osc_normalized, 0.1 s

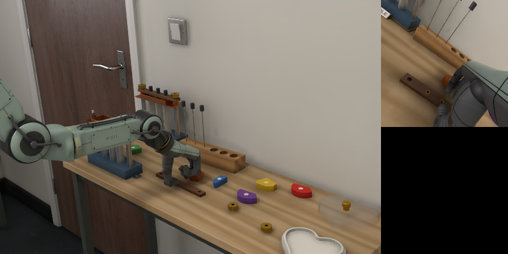R 700 66 9, 2 0 -100, 99 11 1, 14, tips 22 32 128, 23 79 129, 8 53 90, -13 49 79. Base. Camera -97 -1155 749, 53 77 -36, 81 -58 -5

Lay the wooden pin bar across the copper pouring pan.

[0.001, 0.000, -0.004, 0.000, 0.000, 0.000, 0.81, 0.000, 0.016, 0.000, 0.001, -0.012, 0.001, 0.000, 0.000, 0.000, 0.000, 0.000, 0.000, 0.000, 0.000, 0.000]
